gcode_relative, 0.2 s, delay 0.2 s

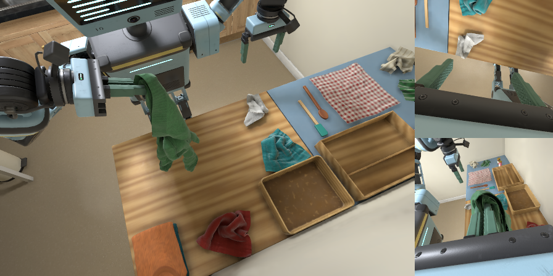R 482 -36 1391, 0 91 -42, 100 -1 0, 4. L 357 349 1257, 0 0 -100, 0 -100 0, 110. Base. Camera 814 3 1704, -45 13 -88, 37 93 -5

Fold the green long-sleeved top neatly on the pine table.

T1 G91 G1 X0.0 Y0.0 Z0.0 A0.0 B0.0 C0.0 S3.5
